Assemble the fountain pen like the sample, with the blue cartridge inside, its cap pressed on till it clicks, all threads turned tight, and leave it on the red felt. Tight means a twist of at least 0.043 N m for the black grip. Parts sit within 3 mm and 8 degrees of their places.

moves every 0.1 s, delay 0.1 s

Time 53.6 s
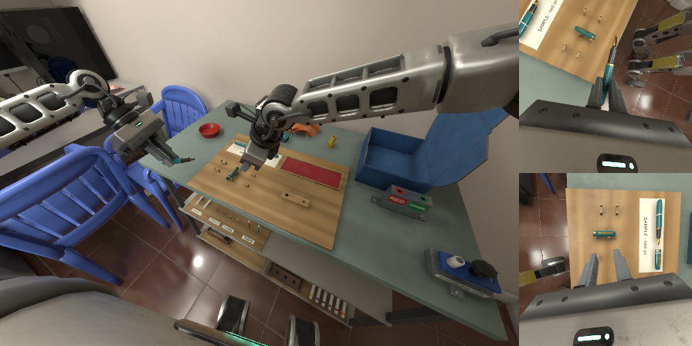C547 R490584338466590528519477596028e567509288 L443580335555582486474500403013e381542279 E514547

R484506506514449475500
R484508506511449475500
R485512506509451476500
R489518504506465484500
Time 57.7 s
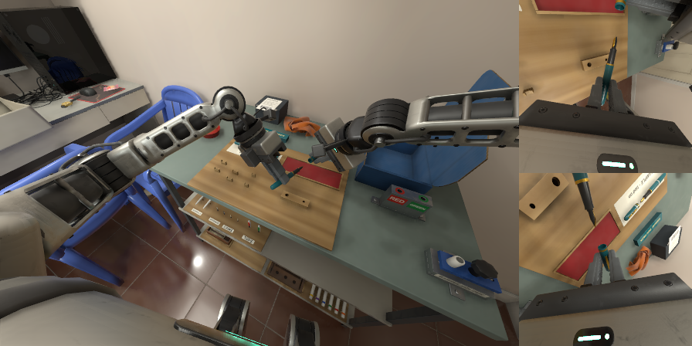C547 R541583342477582553446444563013e604511270 L517582320555580474552444436013e424563309 E514547

hold
L500500501500500499500
hold
hold
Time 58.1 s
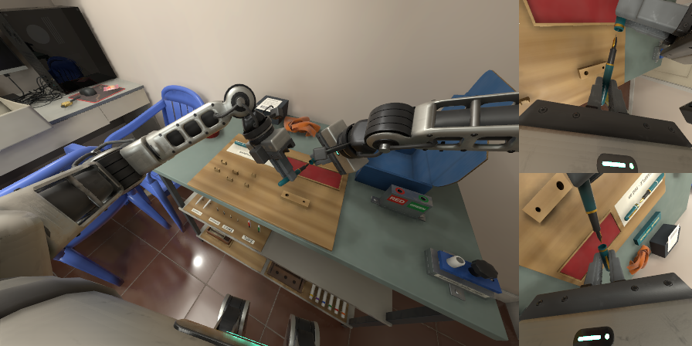C547 R541582340477581554447443563013e606511269 L521582322555579474553443437013e428562310 E514547

hold
R499500499500501499500
R497500497
R495500495e496496502
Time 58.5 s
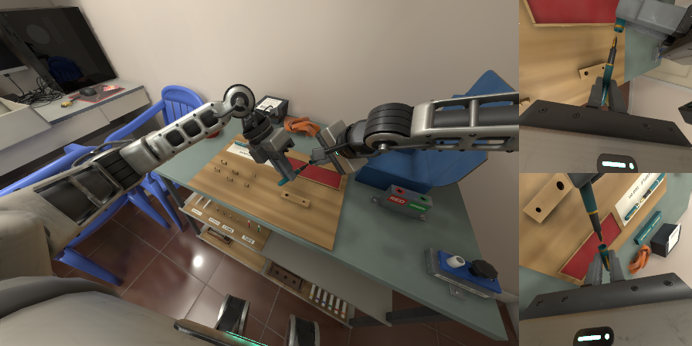C547 R540582340478581554447443564013e605511269 L521582323555579474553443437013e428563310 E514547

R493500493
R491500492
R492499494
R495500496
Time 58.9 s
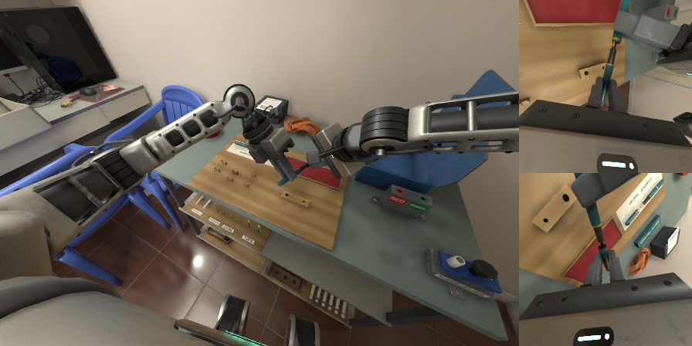C547 R537582337478581554448443564013e604509270 L521582322555579474553443437013e428562310 E514547

R497500498
hold
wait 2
R500501500
R499501500
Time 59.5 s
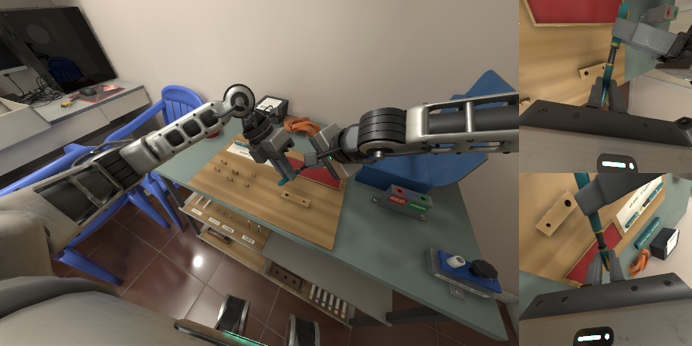C547 R536582336478581554447443563013e604510270 L521582323555579474553443437013e428562310 E514547

R498500499
R497500498
R496500497
R496500496
